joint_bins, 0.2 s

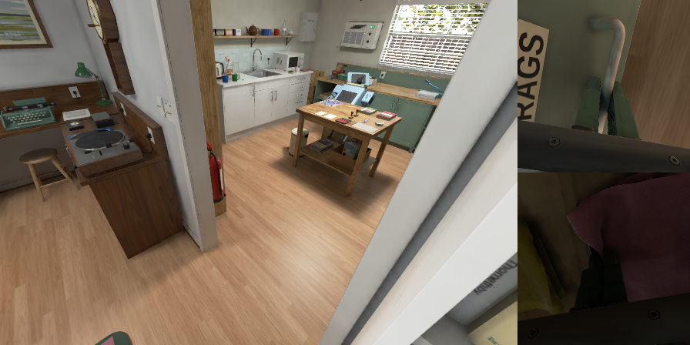R joints 93 -12 -97 49 -126 61 -109, 486 119 165, 0 9 -100, 1 -100 -9, 3. L joints 3 25 -25 109 -31 -13 -35, 302 167 184, 67 -34 -67, -71 -1 -70, 10. Torso joints 5. Base. Camera -3143 -1540 1604, 56 61 -57, 75 -66 3

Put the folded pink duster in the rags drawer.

126 125 128 120 129 125 123 0 128 128 128 128 128 128 128 0 128 128 128 128
